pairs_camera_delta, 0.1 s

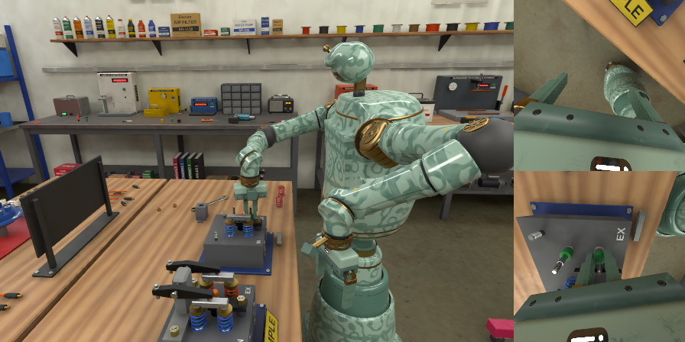R -22 157 1115, 1 94 34, 98 -7 17, 18. L 183 278 754, 1 94 35, -31 -33 89, 110. Base. Camera 661, -1 -94 -35

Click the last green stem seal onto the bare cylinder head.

R: position x=+0 y=+11 z=+4 rotation rx=-0.1 ry=+0.0 rz=+0.1 grip=-18 | L: position x=+0 y=+0 z=+0 | base forward=+0 left=+0 turn_left=+0.0
